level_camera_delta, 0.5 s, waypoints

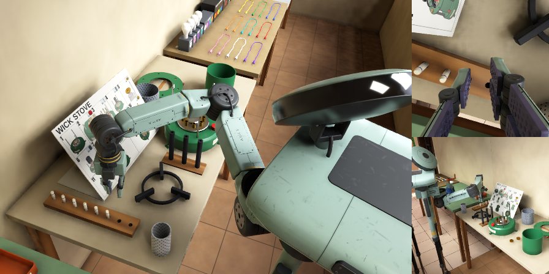R -204 846 657, 0 100 0, 100 0 5, 22. Base. Camera 959, 7 67 74, 99 -10 0

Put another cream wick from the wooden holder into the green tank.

R477514457499496501500 B500500500
